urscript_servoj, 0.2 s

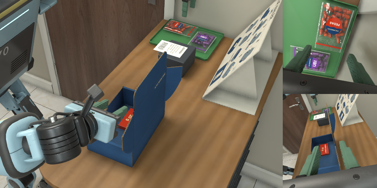R joints 104 34 -51 54 -54 89 -63, 627 -195 318, 1 91 -41, 100 -1 0, 40. L joints 108 63 -80 49 -97 96 -17, 513 639 120, -2 1 -100, 5 100 1, 75. Torso joints 452. Base. Camera 955 -709 923, -33 66 -68, 90 44 0
servoj([1.8217, 0.5930, -0.8986, 0.9371, -0.9421, 1.5483, -1.1067]) # right
rq_move(162) # right
servoj([1.8926, 1.0978, -1.3975, 0.8612, -1.6864, 1.6704, -0.2908]) # left
rq_move(81) # left
set_torso([0.452])
set_base([0.000, 0.000, 0.0000])

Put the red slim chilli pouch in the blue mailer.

servoj([1.8216, 0.5933, -0.8986, 0.9396, -0.9422, 1.5473, -1.1050]) # right
servoj([1.8249, 1.1645, -1.3942, 0.9733, -1.6600, 1.6187, -0.2429]) # left
rq_move(49) # left
set_base([0.000, 0.000, 0.0001])
